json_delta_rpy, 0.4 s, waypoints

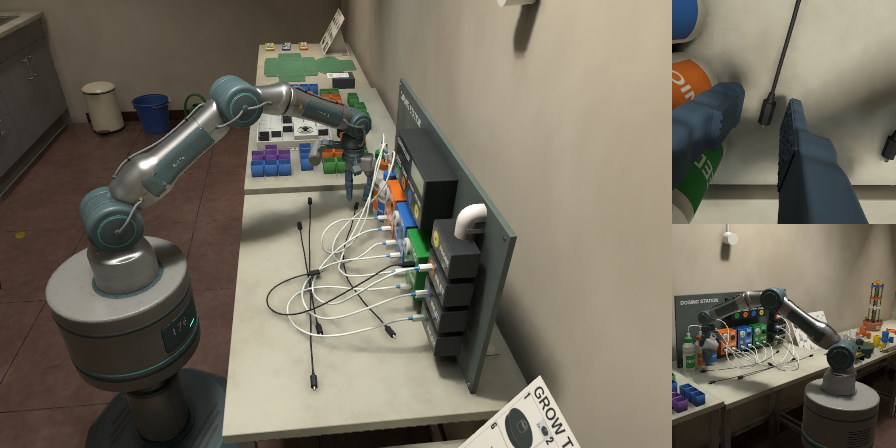R 479 534 55, -1 0 -100, -99 -13 1, 34. Base. Camera 821 -759 849, -24 79 -56, 96 30 1

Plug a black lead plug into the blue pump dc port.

{"arm": {"position": {"x": 2.1, "y": -1.0, "z": -20.0}, "rotation": {"roll": 0.1, "pitch": -0.1, "yaw": 0.0}, "grip": 0.20}, "base": {"forward": 0.1, "left": -0.2, "turn_left": 0.0}}
